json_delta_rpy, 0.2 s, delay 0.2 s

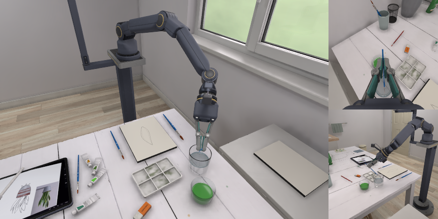R 817 -17 181, 59 -49 -64, -64 -77 0, 2. Camera 1123 -309 600, -72 38 -57, 46 89 1

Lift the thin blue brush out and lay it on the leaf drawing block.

{"arm": {"position": {"x": -28.4, "y": -18.2, "z": 10.1}, "rotation": {"roll": 4.8, "pitch": 5.7, "yaw": 0.2}, "grip": 0.00}}
